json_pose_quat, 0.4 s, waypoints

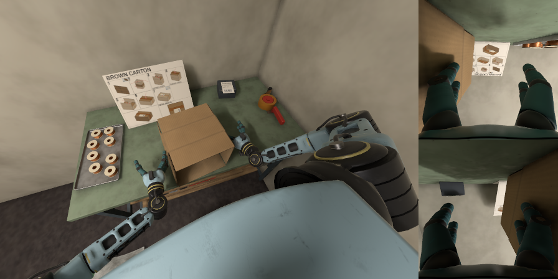R 463 -335 93, 98 4 -19, -4 100 2, 112, tips 19 -66 131, 19 63 132, -19 59 134, -19 -66 131. L 479 69 94, 97 -12 -19, 12 99 -2, 107, tips 19 66 131, 19 -57 134, -19 -62 132, -19 66 131. Base. Head -28 57. Camera 113 -33 696, 48 -25 -84, -46 -89 0
{"right": {"position": [0.463, -0.335, 0.093], "rotation": [0.636, -0.011, 0.771, 0.020], "gripper": 0.112, "thumb": [0.019, -0.066, 0.131], "index": [0.019, 0.063, 0.132], "middle": [-0.019, 0.059, 0.134], "ring": [-0.019, -0.066, 0.131]}, "left": {"position": [0.479, 0.069, 0.094], "rotation": [0.635, 0.040, 0.770, -0.043], "gripper": 0.107, "thumb": [0.019, 0.066, 0.131], "index": [0.019, -0.057, 0.134], "middle": [-0.019, -0.062, 0.132], "ring": [-0.019, 0.066, 0.131]}, "base": [0.000, 0.000, 0.000], "head": [-0.483, 0.995]}

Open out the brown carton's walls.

{"right": {"position": [0.464, -0.334, 0.122], "rotation": [0.566, -0.005, 0.824, 0.023], "index": [0.019, 0.071, 0.129], "middle": [-0.019, 0.080, 0.124]}, "left": {"position": [0.482, 0.066, 0.123], "rotation": [0.565, 0.043, 0.823, -0.045], "gripper": 0.112, "index": [0.019, -0.080, 0.125], "middle": [-0.019, -0.072, 0.128]}}
